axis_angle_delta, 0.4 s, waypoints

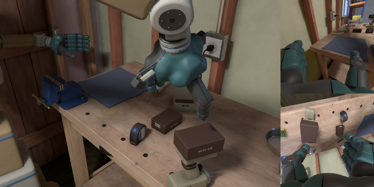R 469 -627 308, 41 24 -88, -4 97 25, 122, tips 0 -77 181, 43 71 184, 14 71 184, -14 71 184, -43 71 184. L 570 338 120, 64 -75 -15, -76 -64 -8, 156, tips 0 97 180, 43 -93 183, 14 -93 183, -14 -93 183, -43 -93 183. Camera 73 -1015 621, 49 71 -50, 82 -57 -1

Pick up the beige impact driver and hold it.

right position: 3.1 -4.2 -5.8; rotation: -0.43 -0.86 -0.28 26.2; gripper: 12.0; thumb: 0.0 0.3 -0.1; index: 0.0 0.0 0.0; middle: 0.0 0.0 0.0; ring: 0.0 0.0 0.0; little: 0.0 0.0 0.0
left position: 0.0 0.0 0.0; rotation: -0.73 -0.66 -0.17 0.1
